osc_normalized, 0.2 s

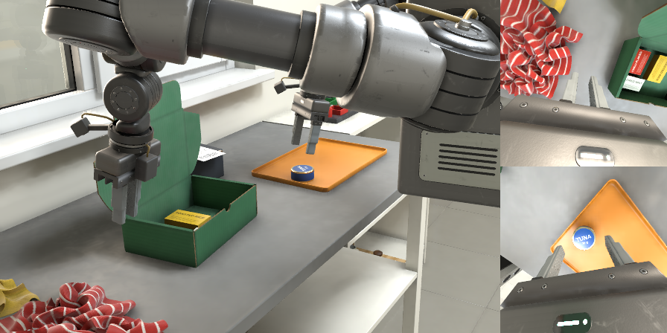R 497 -373 94, 14 16 -98, 73 -68 0, 76. L 564 234 153, 21 0 -98, 0 -100 0, 21. Base. Camera -43 932 547, 44 -83 -34, -89 -45 -4

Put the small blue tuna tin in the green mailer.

[0.003, 0.018, -0.108, -0.013, 0.010, 0.160, -0.39, 0.000, 0.000, 0.000, 0.000, 0.000, 0.000, 0.61, 0.000, 0.000, 0.000]
